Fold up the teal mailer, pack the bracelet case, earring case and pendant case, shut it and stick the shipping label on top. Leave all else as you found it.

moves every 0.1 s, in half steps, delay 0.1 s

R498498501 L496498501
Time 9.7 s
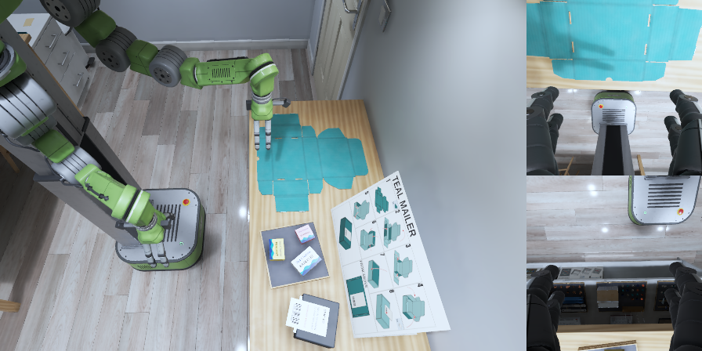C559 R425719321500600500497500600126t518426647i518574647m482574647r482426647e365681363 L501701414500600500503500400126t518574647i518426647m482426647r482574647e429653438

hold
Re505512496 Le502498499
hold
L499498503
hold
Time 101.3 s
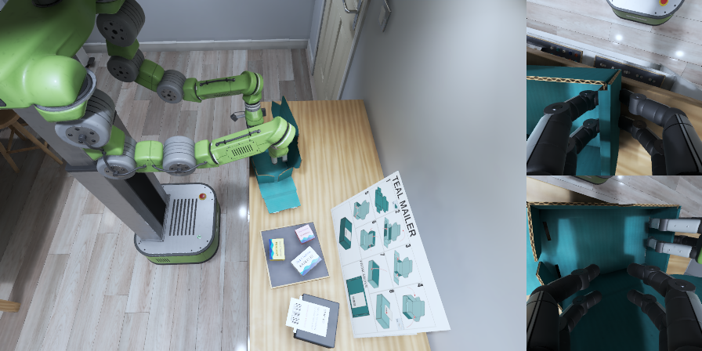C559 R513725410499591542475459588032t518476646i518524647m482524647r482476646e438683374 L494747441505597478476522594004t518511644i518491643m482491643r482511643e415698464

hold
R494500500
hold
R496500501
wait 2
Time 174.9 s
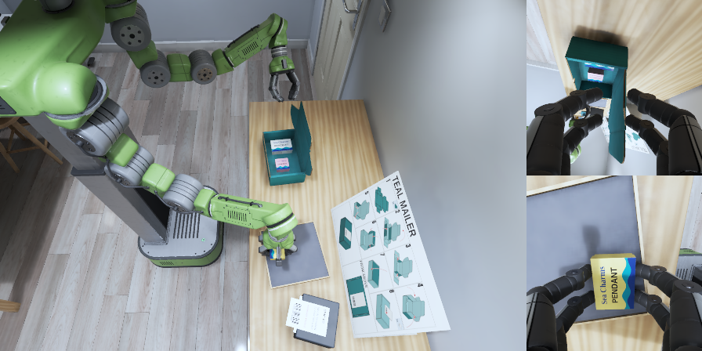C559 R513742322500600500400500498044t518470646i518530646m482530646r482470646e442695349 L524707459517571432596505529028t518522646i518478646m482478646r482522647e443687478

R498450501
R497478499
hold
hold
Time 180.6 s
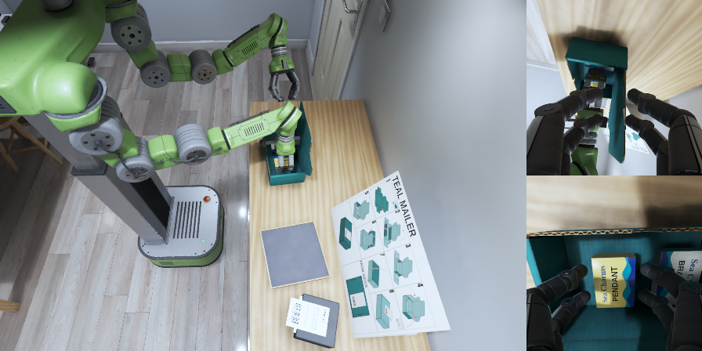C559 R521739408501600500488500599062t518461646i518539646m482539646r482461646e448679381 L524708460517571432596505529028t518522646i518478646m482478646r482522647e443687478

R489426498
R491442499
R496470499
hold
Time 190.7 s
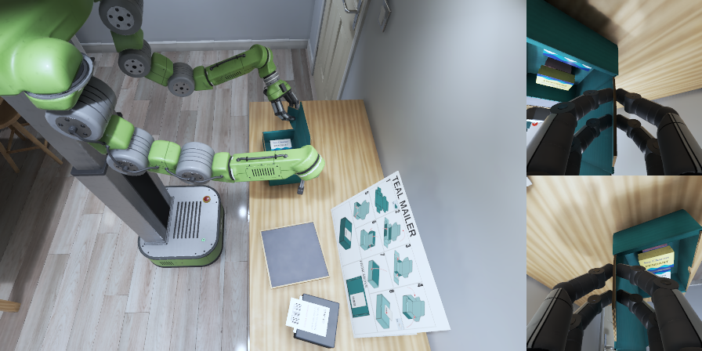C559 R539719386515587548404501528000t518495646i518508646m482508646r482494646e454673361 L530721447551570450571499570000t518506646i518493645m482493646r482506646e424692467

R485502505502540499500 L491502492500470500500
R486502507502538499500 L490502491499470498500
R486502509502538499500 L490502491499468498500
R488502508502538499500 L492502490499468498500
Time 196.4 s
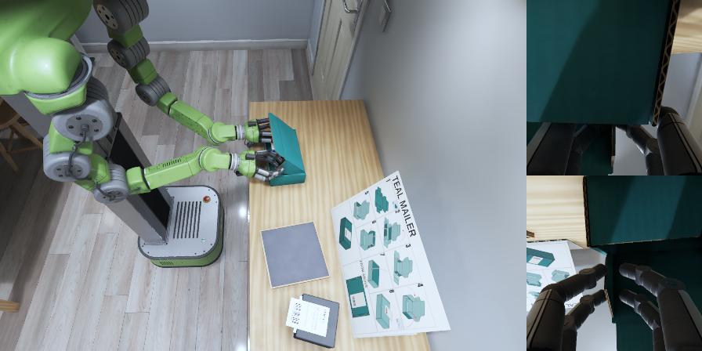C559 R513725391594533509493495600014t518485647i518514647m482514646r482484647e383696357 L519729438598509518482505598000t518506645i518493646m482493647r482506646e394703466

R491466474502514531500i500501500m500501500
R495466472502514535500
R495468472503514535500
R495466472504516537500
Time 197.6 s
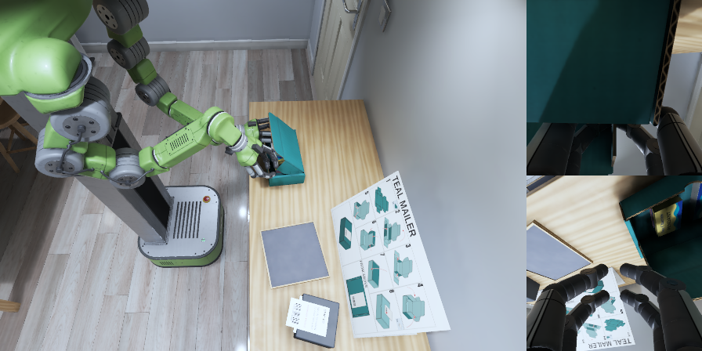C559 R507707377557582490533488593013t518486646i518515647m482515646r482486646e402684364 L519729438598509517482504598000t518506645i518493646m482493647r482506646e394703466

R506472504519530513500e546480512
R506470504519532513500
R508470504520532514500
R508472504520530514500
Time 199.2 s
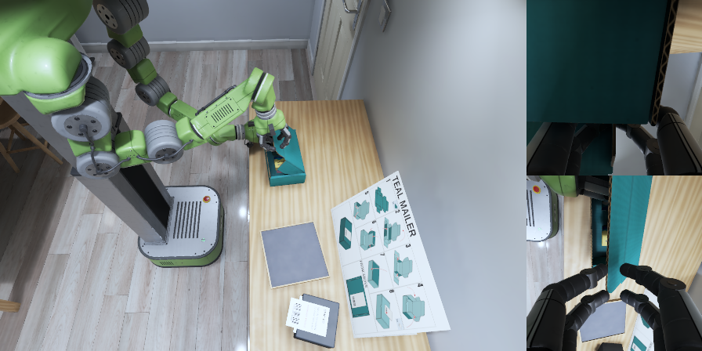C559 R512698399521598501596479518013t518485647i518515647m482515646r482486646e432666375 L519729438598509518482504598000t518506645i518493646m482493647r482506646e394703466

R482506578
R488502540
hold
hold
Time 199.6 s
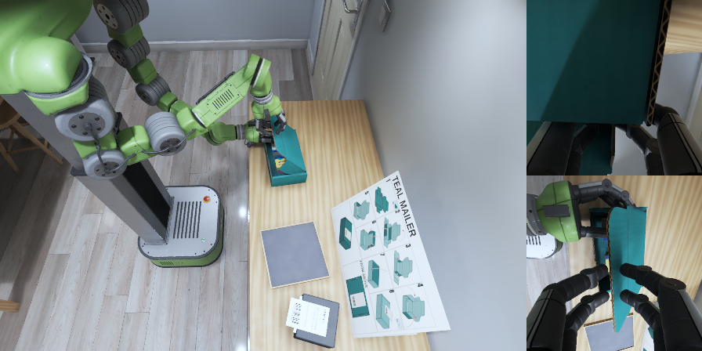C559 R510699414520598502597480512013t518486647i518515647m482515646r482486646e432664380 L519729439598509518482504598000t518506646i518493646m482492647r482505646e394703466

hold
hold
hold
R496508493
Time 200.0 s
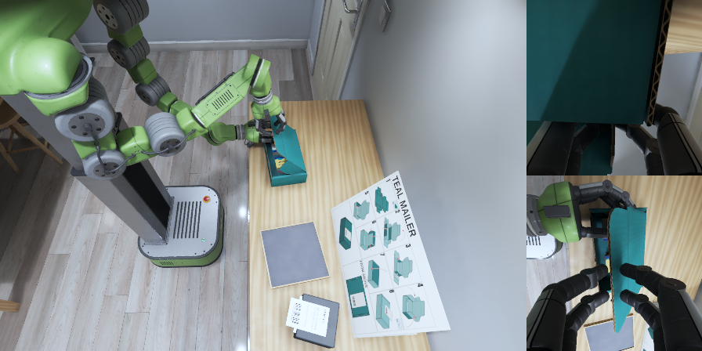C559 R510699414520598503597479512013t518486647i518515647m482515646r482486646e432664380 L519729438598509518482504598000t518506646i518493646m482492647r482505646e394703466

R490516489500498500500
R475524488
R463530491
R463534496i500499500e468528488
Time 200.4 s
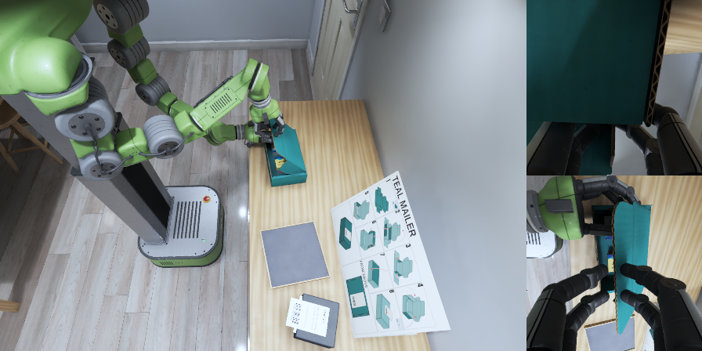C559 R508701413520598503597479513013t518486647i518515647m482515646r482486646e430666378 L519729438598509517482504598000t518506646i518493646m482492647r482505646e394703466

R473536496m500498500e476530491 Le500504500
R482540498501500496500m500496500
R489544498501500489500i500496499
R495544498502500487500i500496499
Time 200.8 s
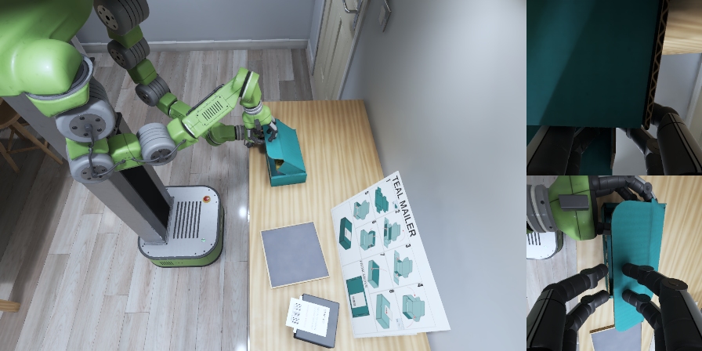C559 R502708412523597504596477513015t518486647i518517647m482517647r482486646e424672376 L519730438598509517482504598000t518506646i518493646m482492646r482505645e394703466

R499542498501500485500i500496499m500495499
R504538501502500482500i500499500m500494499
R505530502503500484500i500501500
R500506500501500497500
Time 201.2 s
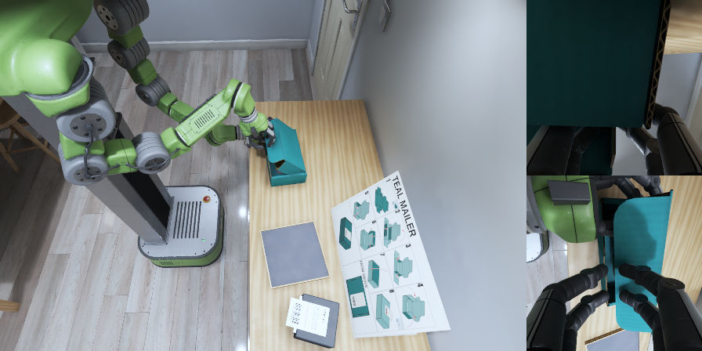C559 R503715412534594505593466513011t518486647i518513646m482513646r482486646e417679373 L519730439598509518482504598000t518506646i518493646m482492646r482505646e394703466

R494478500498500513500i500502501m500501500
R496462499496502525500i500502501
R500460500496500527500m500502500
R500472500498500518500i500503501m500503501
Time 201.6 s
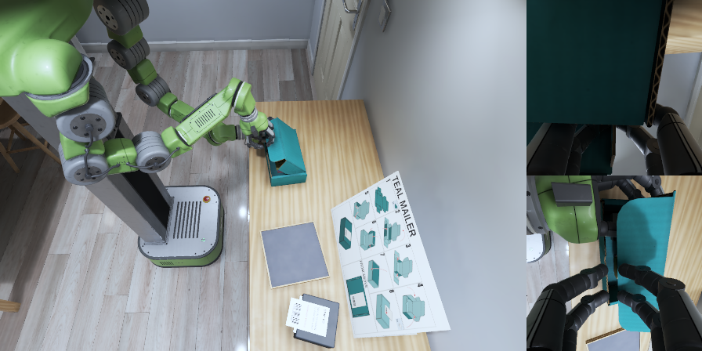C559 R502713412528596504595472513011t518486647i518513646m482511646r482486646e420676374 L519729439598509518482504598000t518506646i518493646m482492647r482505646e394703466

hold
Ri500503501
Ri500502501m500502501
Lt500488494i500516492m500519491r500481490
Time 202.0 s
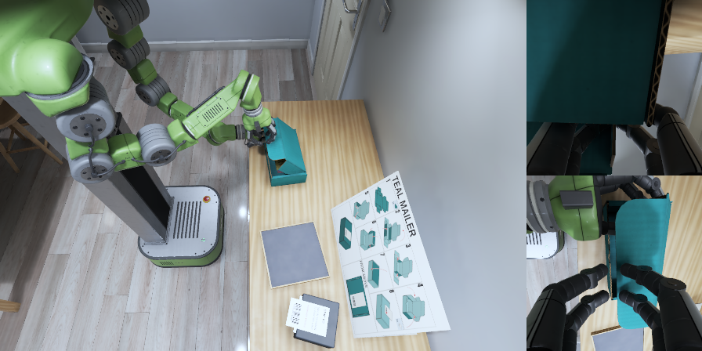C559 R502710412521598503597479513014t518486647i518515647m482513646r482486646e424672376 L519729439598509518482504598000t518506646i518493646m482492647r482505646e394703466

Rm500502500 Lt500496498i500506498m500507498r500493497
Rm500502500 Lt500501500i500499500m500499500r500501500
R500500500m500502500 Lt500501500m500499500
Rm500501500 Lt500501500i500498500m500498500r500501500
Ri500500501m500499500 Lt500501500i500497500m500498500r500502500
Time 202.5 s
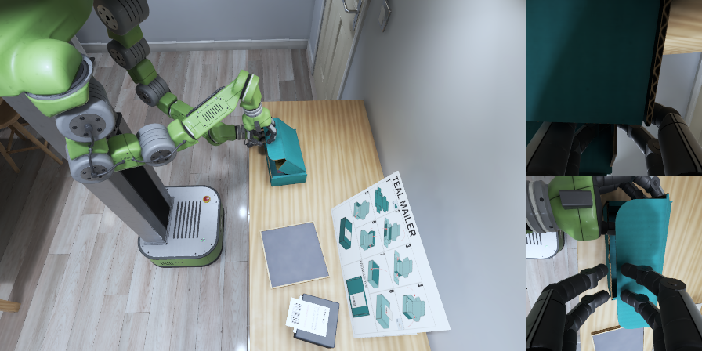C559 R502710412521598503597479513014t518486647i518515647m482515647r482486646e424672376 L519729439598509518482504598000t518508646i518492646m482491647r482507646e394703466

Rm500499500 Lt500505500i500494500m500494500r500507500
Lt500511500i500491500m500491499r500511500
Ri500501500 Lt501512499i500492500
hold
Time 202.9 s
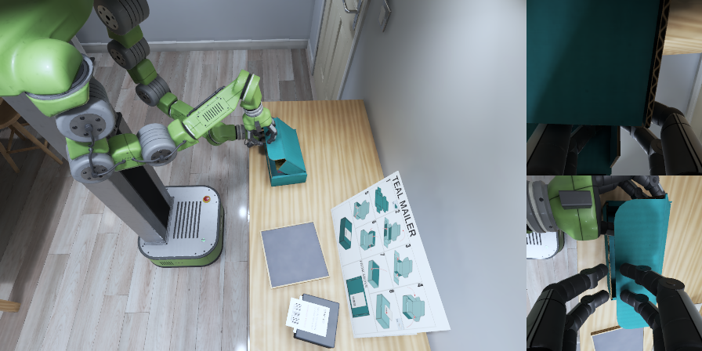C559 R502710412521598503597479513013t518486647i518514647m482515647r482486646e424672376 L519730439598510518482504598011t518514646i518487646m482486647r482512646e394703466

Lt500501500m500498500
hold
Lt500497501i500499500
hold
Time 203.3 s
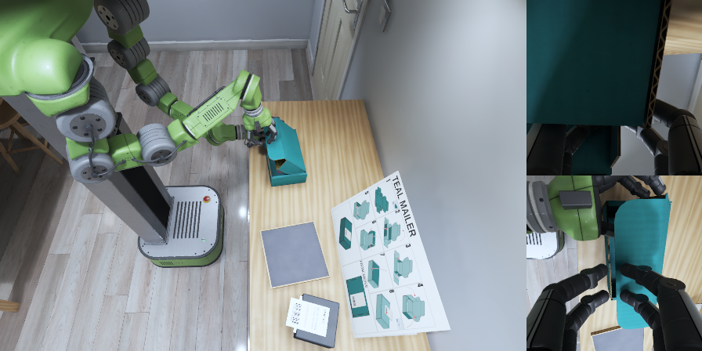C559 R502710412521598503597479513013t518486647i518515647m482515647r482486646e424672376 L519730439598510518482504598024t519521646i518482646m482481646r482518646e394703466

hold
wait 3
Ri500500499 L493498498
L468496492
L442496486501498497500
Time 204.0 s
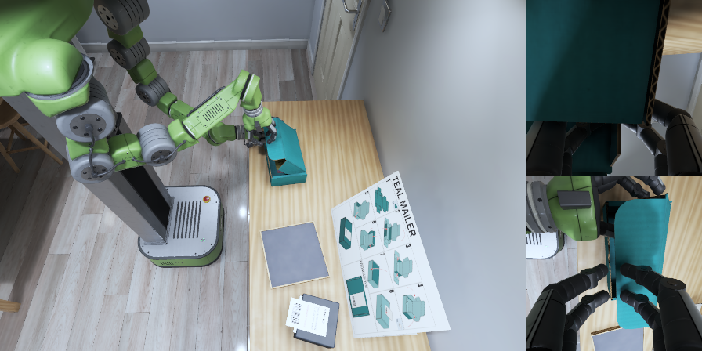C559 R502710412521598503597479513013t518486647i518515647m482515647r482486646e424672376 L519730439598509518482504598022t519519647i518481646m482481646r482519646e394703466

L426494481
Ri500500501 L428494482500498500500
L447492495498500513500
L469488508499500528500
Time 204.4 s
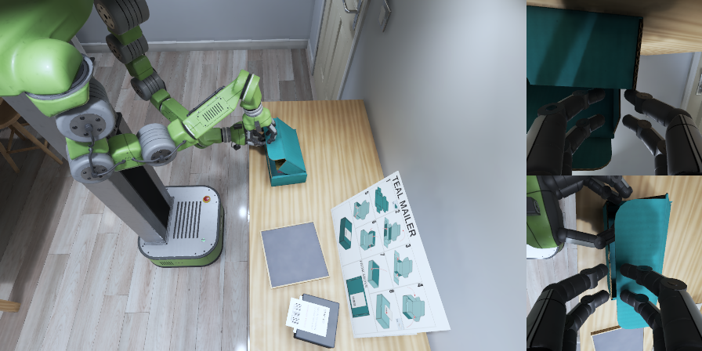C559 R502710412521598503597479513013t518486647i518515646m482515647r482486646e424672376 L506729435598509519481504598022t519519647i518481646m482481646r482519646e388702472

L482486515500502536500
L482486515498502539500
L481488513498502539500
L481486513500502536500
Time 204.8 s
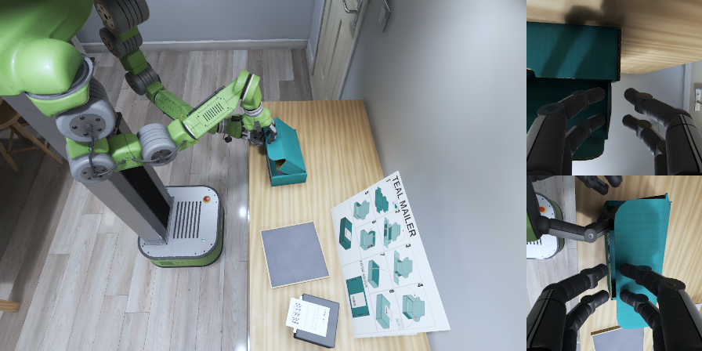C559 R502710412521598503597479513013t518486647i518514647m482514647r482486646e424672376 L500727438592535518481500598022t519519647i518481646m482481646r482519646e384699476

L483488512500502536500
L486488515498502539500
L495490523498504539500
L504492530498508539500
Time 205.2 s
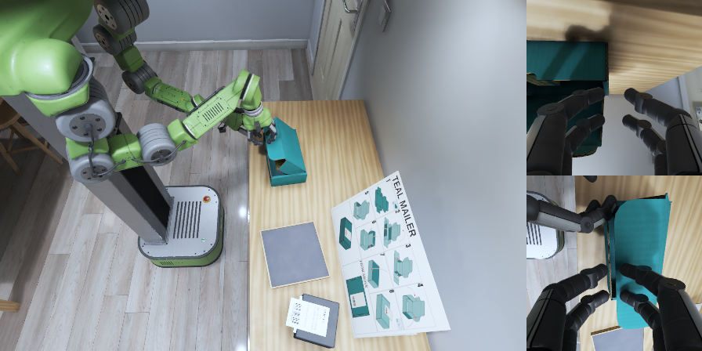C559 R502710412521598503597479513013t518486647i518515647m482514647r482486646e424672376 L497725441580558515484496599022t519519647i518481646m482481646r482519646e382696474

L521496542496512537500
L534496550495514535500
L540496556495516534500
L540496556495516534500
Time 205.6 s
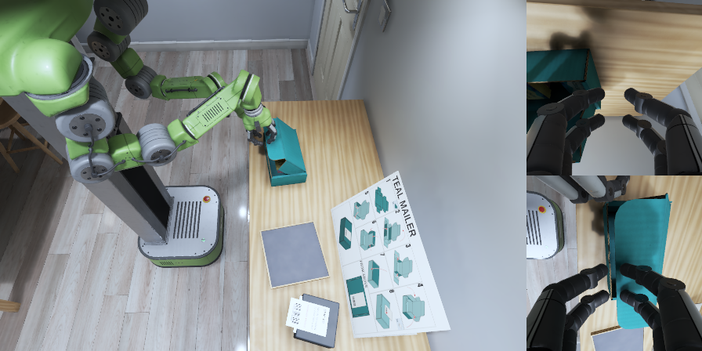C559 R502710412521598503597479513013t518486647i518515647m482514647r482486646e424672376 L502725450564577507493496600022t519519647i518481646m482481646r482519646e387694467

L542496553495518534500
L543492546495520534500
L544480525493524528500
L542466500490528520500
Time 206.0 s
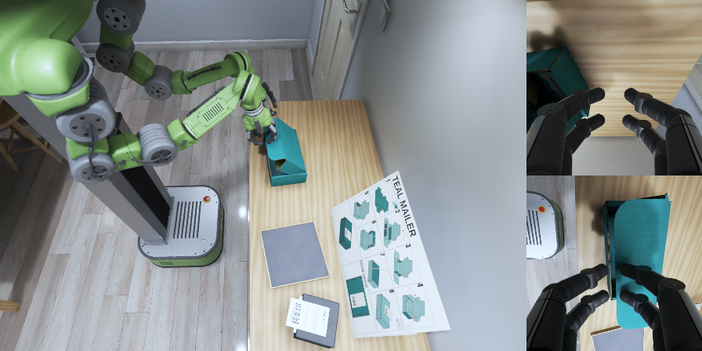C559 R502710412521598503597479513013t518486647i518514647m482514647r482486646e424672376 L510725461544590496508501600022t519519647i518481646m482481646r482519646e406692463

L542456479490532514500
L542452469489534512500
L543450466489534510500
Ri500500499 L543452466489534510500
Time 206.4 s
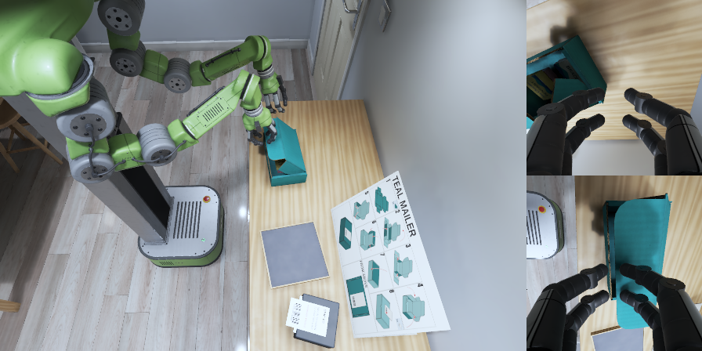C559 R502710412521598503597479513013t518486647i518514647m482514647r482486646e424672376 L518718457534592482527509596022t519519647i518481646m482481646r482519646e424685464

L544456462488534508500
L545464457488536508500
Ri500500501 L546490442487534506500
L547516427489534504500
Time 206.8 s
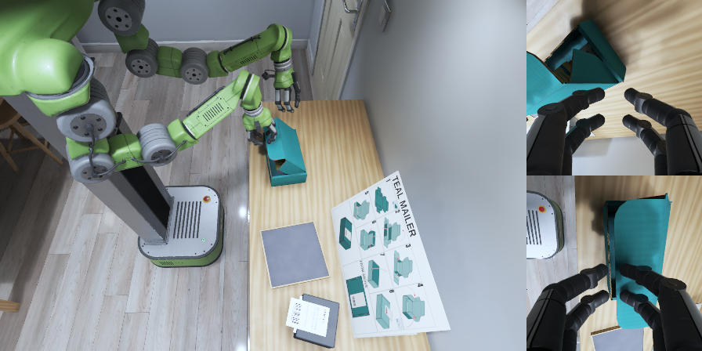C559 R502710412521598503597479513013t518486647i518514646m482514646r482486646e424672376 L527709449521592468549519585022t519519647i518481646m482481646r482519646e441675465

L546538419491532499500
L545544415490530497500
L529554423492526496500
L510556435492520496500
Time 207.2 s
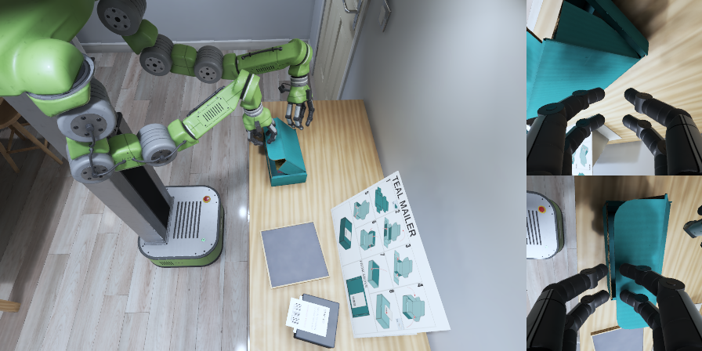C559 R502710412521598503597479513012t518486647i518514647m482514647r482486646e424672376 L538716431509589456569526568022t519519647i518481646m482481646r482519646e454671461

Ri500501500 L493546460497512497500
L484528484
L486512496
hold
